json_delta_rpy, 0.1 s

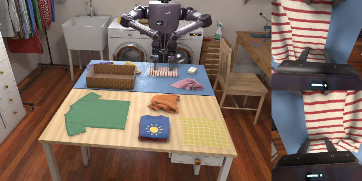R 423 -54 13, 1 0 -100, 100 1 1, 56. L 424 82 13, 2 1 -100, -100 0 -2, 53. Base. Camera 2268 -43 870, -85 -8 -51, -10 99 0

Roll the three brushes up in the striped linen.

{"right": {"position": {"x": 0.0, "y": 0.2, "z": -1.0}}, "left": {"position": {"x": 0.0, "y": 0.0, "z": -0.5}}}
